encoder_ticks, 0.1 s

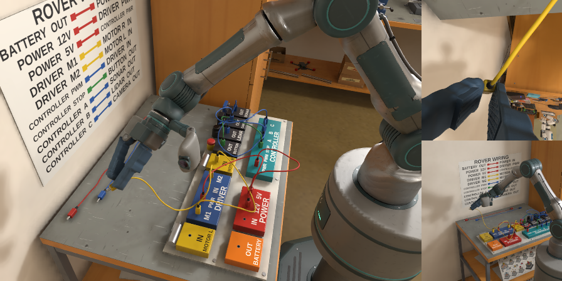R joints -11 37 96 82 44 -115, 681 300 195, 32 76 -56, -91 42 5, 11. Torso joints 53. Base. Camera 391 710 726, 16 -75 -65, -97 -25 5
1923,2466,3138,2981,2547,738,11,53,0,0,2048

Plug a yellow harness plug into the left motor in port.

1910,2420,3109,2737,2602,879,0,53,0,0,2048
